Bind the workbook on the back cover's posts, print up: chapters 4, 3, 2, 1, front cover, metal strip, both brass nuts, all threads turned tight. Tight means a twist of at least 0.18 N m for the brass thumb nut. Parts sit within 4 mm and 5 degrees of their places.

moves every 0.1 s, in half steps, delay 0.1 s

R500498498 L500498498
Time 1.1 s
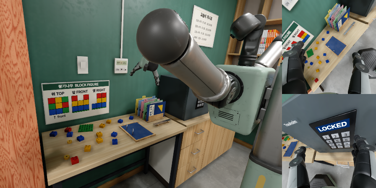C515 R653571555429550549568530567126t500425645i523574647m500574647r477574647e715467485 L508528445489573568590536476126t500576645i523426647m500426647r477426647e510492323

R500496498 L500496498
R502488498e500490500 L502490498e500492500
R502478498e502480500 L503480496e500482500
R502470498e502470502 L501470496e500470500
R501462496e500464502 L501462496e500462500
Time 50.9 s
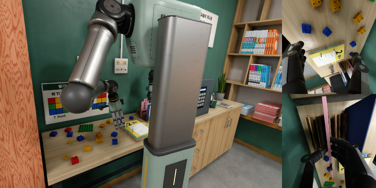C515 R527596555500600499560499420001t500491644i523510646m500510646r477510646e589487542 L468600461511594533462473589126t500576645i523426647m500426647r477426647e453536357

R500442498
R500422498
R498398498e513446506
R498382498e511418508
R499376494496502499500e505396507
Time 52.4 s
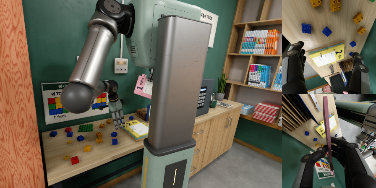C515 R522549533479580444525449418001t500492644i523510646m500510646r477510647e600461542 L468599461511594533462473589126t500576645i523426647m500426647r477426647e453536357

R491554446455532508500
R491560446455530508500
R489560444455530508500
R492560442455532508500t500528483i500483492r500482491
R492560442455532508500
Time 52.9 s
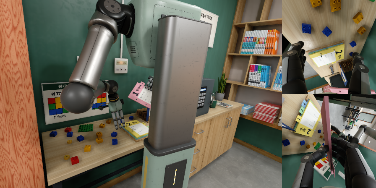C515 R518564518455549425508419442001t500492644i523510646m500510646r477510647e606481538 L469599461511594533462473589126t500576645i523426647m500426647r477426647e453536357

R492562440455532508500
R490562442455532508500
R490570440455532508500
R490580440455532506500
R491598446461528505500
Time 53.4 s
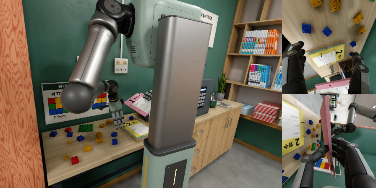C515 R515581503431512429502402481001t500492644i523510646m500510646r477510647e611505527 L469599461511594533462473589126t500576645i523426647m500426647r477426647e453536357

R492610458471522506500
R492602471481514504500
R494584481490510503500
R497560490494506501500
R499542490
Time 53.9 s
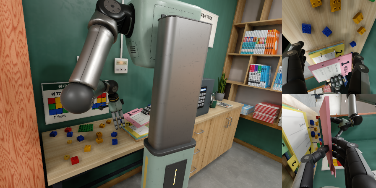C515 R513606495420495440505400502001t500492644i523510646m500510646r477510647e599529514 L468600461511594533462473589126t500576645i523426647m500426647r477426647e453537357

R499520494498502500500
Rt500527484i500482491m500483492r500481491
hold
hold
R500496498502500500500
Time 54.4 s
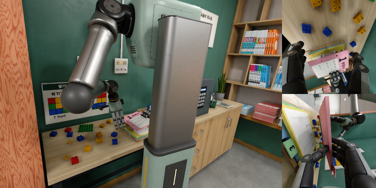C515 R513610494420495441504400503001t500492644i523510646m500510646r477510647e595533511 L469599461511594533462473589126t500576645i523426647m500426647r477426647e453537357

R500498500502500498500
R500506500
R500512498
R501512496502502500500
R500508498
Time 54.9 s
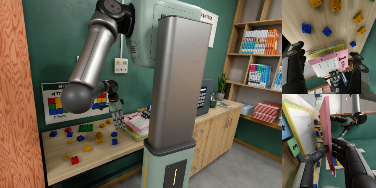C515 R513612494420496441503400502001t500492644i523510646m500510646r477510647e594533511 L469600461511594533462473589126t500576645i523426647m500426647r477426647e453537357

R500506498500500500500
R500506498
R500506498
R500506500
R500502498
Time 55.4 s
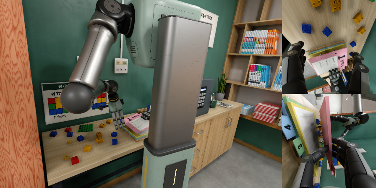C515 R513614494419497441503400502001t500492644i523510646m500510646r477510647e592535510 L468600461511594533462473589126t500576645i523426647m500426647r477426647e453537357

hold
Rt500526485
hold
Rt500520490i500486494m500486494r500485494
R500498498505500495500t500507497i500495498m500495498r500495498
R500496498510500487500t500499500i500501500m500501500r500501500
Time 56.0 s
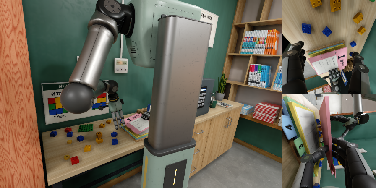C515 R513615494419497441502400501001t500492644i523510647m500511646r477510647e591535510 L468600461511594533462473589126t500576645i523426647m500426647r477426647e453537357

R498494498513500482500
R499496496515500478500i500501500m500501500
R497496495519500476500t500500499r500501499
R495498495520500474500t500498500i500503500m500503500r500503500
R495502493520500474500t500492500i500505500m500506500r500506500
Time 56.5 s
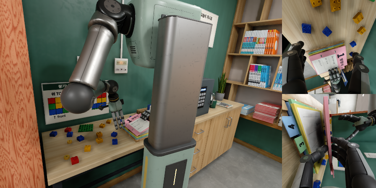C515 R513615494421522442483402487005t500489644i523512647m500512647r477512647e603527513 L469599461511594533462473589126t500576645i523426647m500426647r477426647e453537357

R495506493520500474500t500491500m500505500r500504500
R495510495520500474500t500491500m500502500
R495512495520500474500t500494500
R497512495517500478500
R499510496515500482500
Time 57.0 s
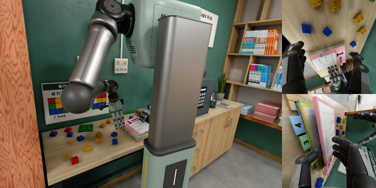C515 R511618493430550449461413470021t500478645i523517647m500517647r477517647e609521516 L469600461511594533462473589126t500576645i523426647m500426647r477426647e453537357

R502508498510500485500t500501500
R506504503505500491500
R511502506t500501501
R515500510
R516500512t500500501
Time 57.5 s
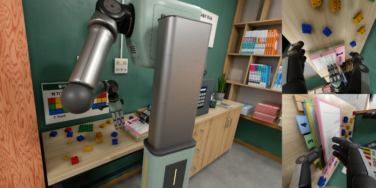C515 R513620494435559452453419465019t500480645i523517647m500517647r477517647e610520517 L468600461511594533462473589126t500576645i523426647m500426647r477426647e453537357

R516500512
R517498510
R515492510
R511472510504496501500t500501500
R507446509508490499500e517460521
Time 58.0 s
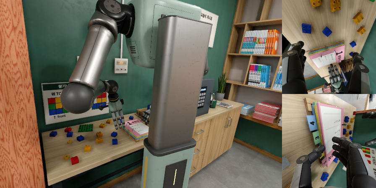C515 R517619497435559452453419464019t500480645i523517647m500517647r477517647e612518517 L469600461511594533462473589126t500576645i523426647m500426647r477426647e453537357

R509418519515478496500
R516400534525466495500
R521400541529456496500
R521410541531454494500
R521434541531454494500
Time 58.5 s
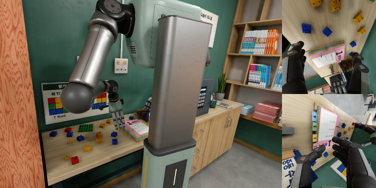C515 R522596506451571449465431437018t500481645i523517647m500517647r477517647e617502525 L469600461511594533462473589126t500576645i523426647m500426647r477426647e453536357

R520456543531452494500
R520470543533452494500
R521480541533454494500
R523484541531454494500
R523484541531454494500e470470524
